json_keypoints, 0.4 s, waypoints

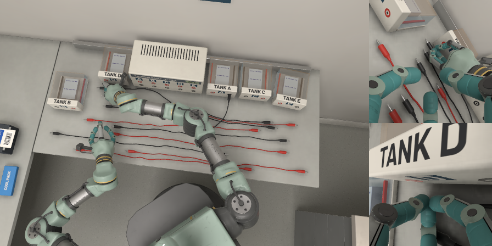R 771 -51 21, 75 18 -64, -63 -15 -77, 0, tips 0 -10 148, 6 3 147, -6 1 146. L 583 52 130, 88 -26 -41, 32 -33 89, 26, tips 0 21 147, 18 -11 147, -18 -11 146. Base. Camera 174 -89 1242, 21 -13 -97, -54 -84 0
{"right": {"points": [681.4, -72.2, 98.4, 777.1, -49.4, 28.9, 764.6, -52.4, 13.6], "thumb": [0.0, -9.6, 148.1], "index": [5.9, 3.4, 146.9], "middle": [-6.1, 0.7, 145.8]}, "left": {"points": [477.9, 83.0, 178.5, 590.2, 44.4, 150.2, 575.7, 59.4, 109.3], "thumb": [0.0, 20.7, 146.7], "index": [18.1, -10.6, 146.8], "middle": [-18.3, -10.5, 146.3]}, "base": [0.0, 0.0, 0.000]}

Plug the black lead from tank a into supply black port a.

{"right": {"points": [605.6, -129.8, 98.1, 701.2, -107.1, 28.5, 688.2, -110.1, 12.8], "thumb": [0.0, 1.5, 141.7], "index": [-6.1, -3.5, 139.5], "middle": [4.8, -2.6, 139.4]}, "left": {"points": [477.5, 82.3, 178.7, 590.0, 43.5, 150.7, 575.4, 58.7, 109.4], "thumb": [0.0, 21.1, 146.8], "index": [18.8, -10.8, 146.1], "middle": [-19.0, -11.0, 146.3]}, "base": [-0.1, 0.0, 0.000]}
